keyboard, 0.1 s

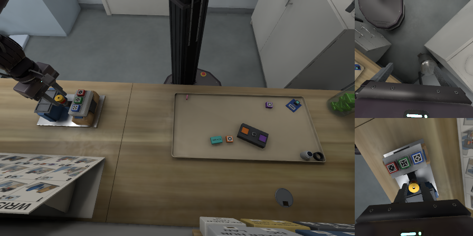R -429 499 311, 0 100 0, -30 0 -95, 35. L 710 377 674, 0 100 0, 79 0 61, 110. Base. Camera 1353, 0 91 42, 100 0 0

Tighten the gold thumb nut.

-
